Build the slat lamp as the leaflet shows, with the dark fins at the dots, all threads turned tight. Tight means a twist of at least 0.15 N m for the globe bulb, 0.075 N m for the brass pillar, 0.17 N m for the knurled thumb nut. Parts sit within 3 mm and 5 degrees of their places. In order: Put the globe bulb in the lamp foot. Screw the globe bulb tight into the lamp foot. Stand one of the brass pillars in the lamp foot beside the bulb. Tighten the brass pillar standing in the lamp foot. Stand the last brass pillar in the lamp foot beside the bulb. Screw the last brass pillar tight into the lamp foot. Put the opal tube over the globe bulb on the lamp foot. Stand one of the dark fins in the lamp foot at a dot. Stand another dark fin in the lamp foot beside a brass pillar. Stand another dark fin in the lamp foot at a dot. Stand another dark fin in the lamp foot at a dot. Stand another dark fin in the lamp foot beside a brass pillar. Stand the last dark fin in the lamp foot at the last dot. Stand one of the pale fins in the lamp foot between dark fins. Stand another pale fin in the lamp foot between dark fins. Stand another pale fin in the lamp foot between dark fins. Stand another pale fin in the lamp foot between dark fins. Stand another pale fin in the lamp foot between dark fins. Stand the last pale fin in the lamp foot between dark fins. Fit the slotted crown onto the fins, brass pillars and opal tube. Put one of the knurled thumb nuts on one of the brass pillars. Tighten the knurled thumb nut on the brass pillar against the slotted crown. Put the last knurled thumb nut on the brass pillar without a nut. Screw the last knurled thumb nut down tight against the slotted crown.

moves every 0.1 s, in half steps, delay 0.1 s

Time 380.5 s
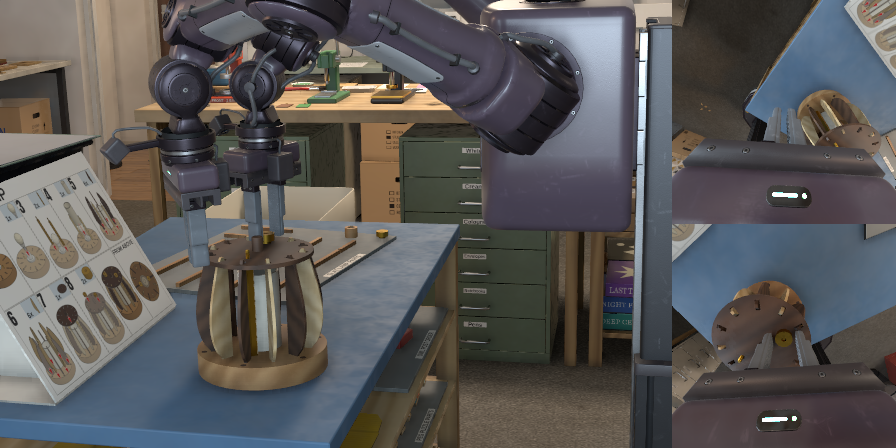C513 R474595635501600500556499583033e526488680 L457588579503600506468496595008e495503514

R501500504501390502500e497502497
R501498502500388500500e496506499
R502498501500388500500
R504498501500390500500e499500496
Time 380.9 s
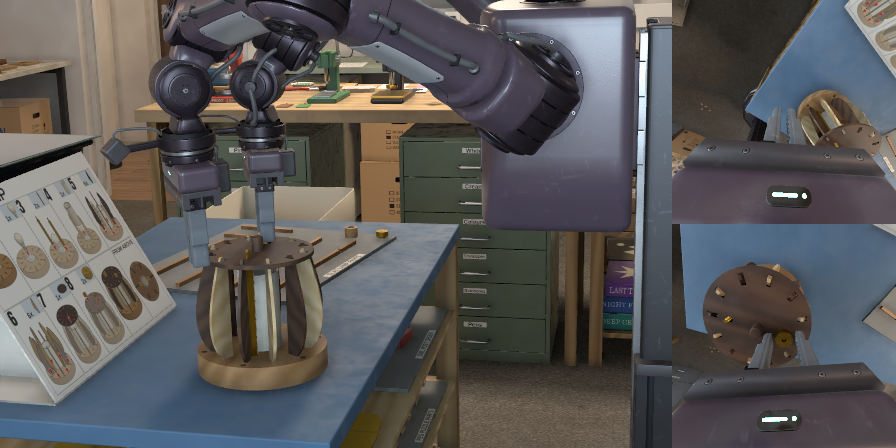C513 R474595636500600500474500597033e526487679 L457588579503600505468496595008e495503514

R504498501500390500500e493506504
R502500501500390500500e494504502
R502500501500388500500e497502497
R502500501500396500481e496506501
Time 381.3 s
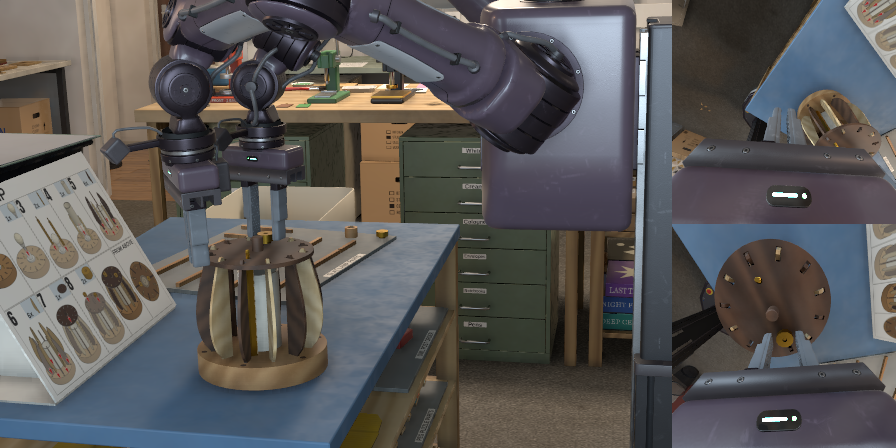C513 R474595636500600500410500544033e526487679 L457588579503600506468496595008e495503514

R502498501500436500500
hold
hold
R502498501498500501500
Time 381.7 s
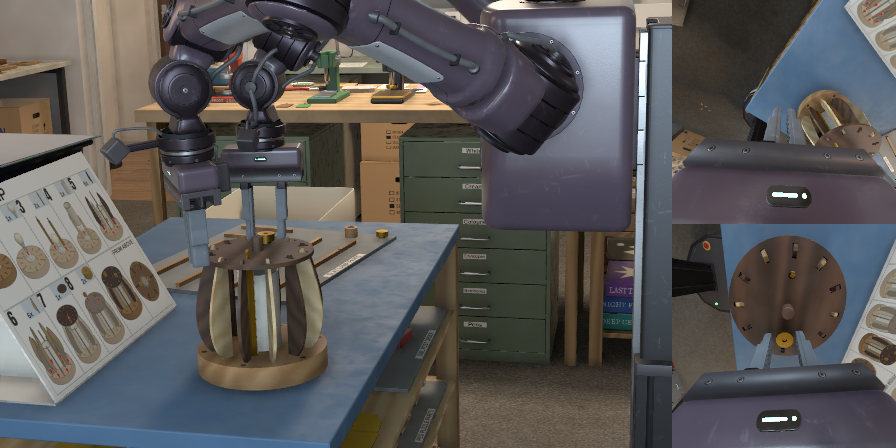C513 R474595636500600500400500507027e527487679 L457588579503600506468496595008e495503514

hold
R504498501500500500500
hold
hold
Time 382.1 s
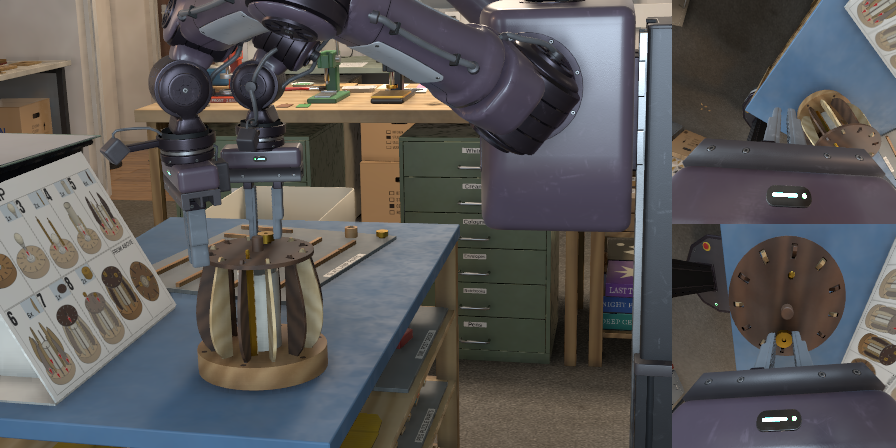C513 R474595636500600500400500506022e527487679 L457588579503600506468496595008e495503514

R504498501500546500500
R504498501500592500500
R504498501500606500500
R504498501500608500500
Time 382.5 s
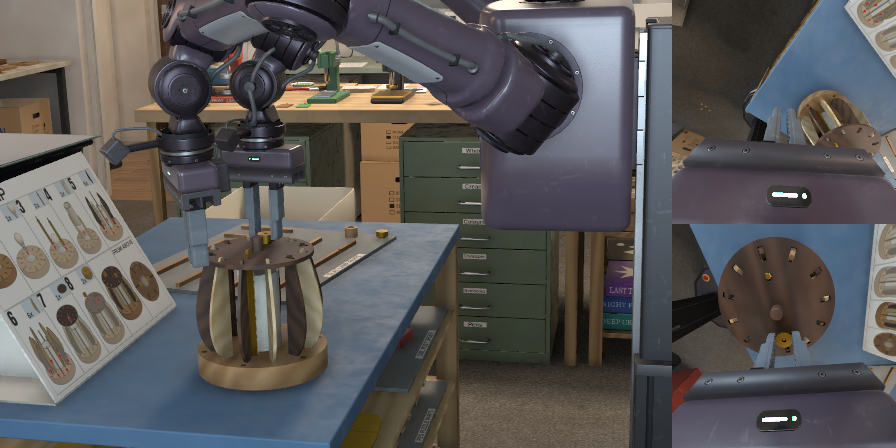C513 R474595636500600500413500549022e525489682 L457588579503600506468496595008e495503514

R504498501498608501500
R504498501498606501500
R504498501500606500500
R504498501500608500500e488526510
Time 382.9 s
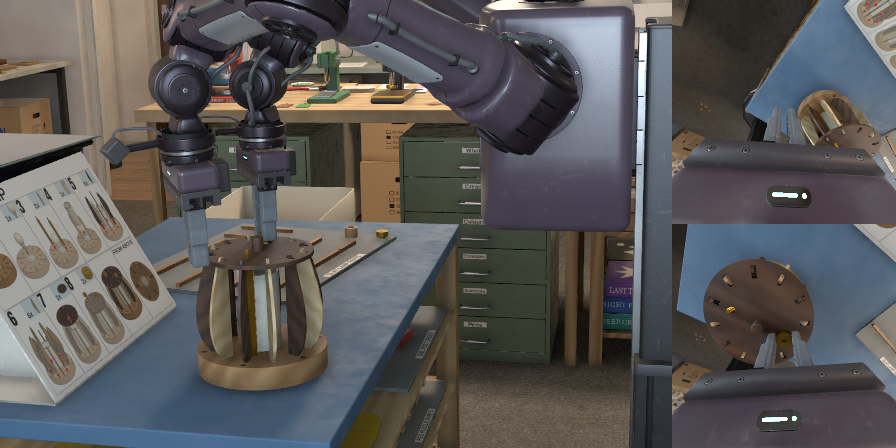C513 R474595636500600500476500597022e523496687 L457588579503600506468496595008e495503514

R504498501500608500500
R504498501500606500500
R504498501498606501500
R504498501498606501500e494510502
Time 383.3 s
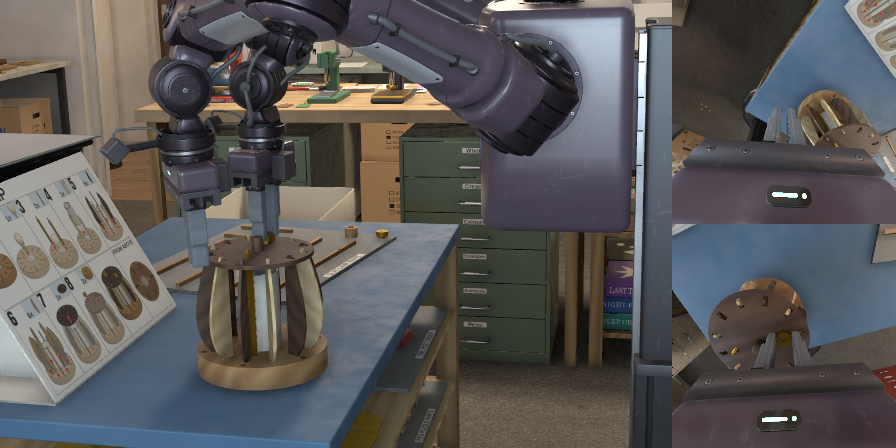C513 R474595636500600500555500583022e520501690 L457588579503600506468496595008e495503514

R504498501500608500500e497500497
R504498501500608500500e498498494
R504498501500606500500e496502495
R504498501500602500500e496508499
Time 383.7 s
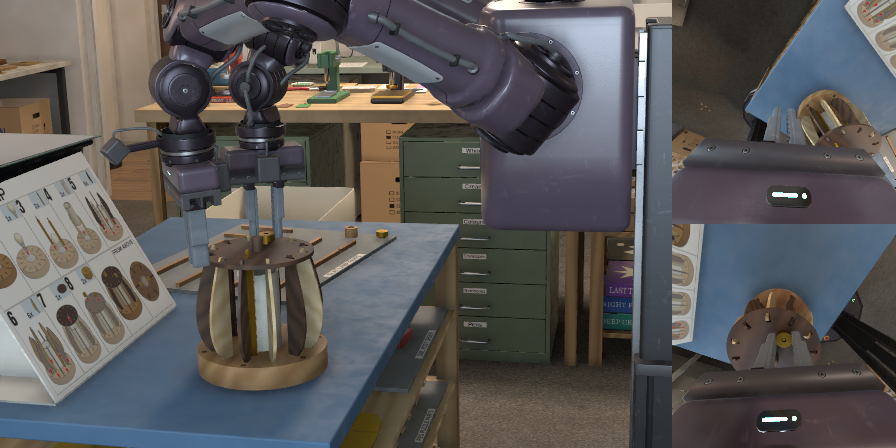C513 R474595636500600500599500516022e520502691 L457588579503600506468496595008e495503514

R504498501500578500500e499498496
R504498501500552500500e500494494
R504500501500540500500
R504500501500538500500
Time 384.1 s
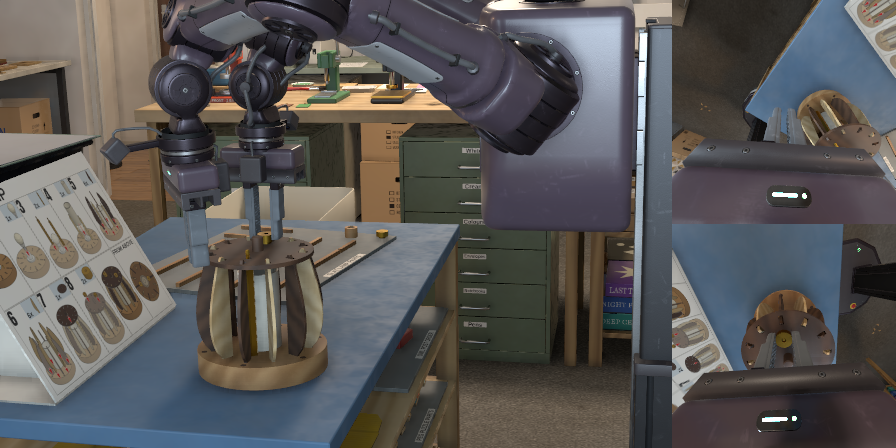C513 R474595636500600500593500463022e520502690 L457588579503600506468496595008e495503514

R504500501498538501500
R504500501498540501500e496506499
R504500501500540500500e500492492
R504500501500540500500e499492488
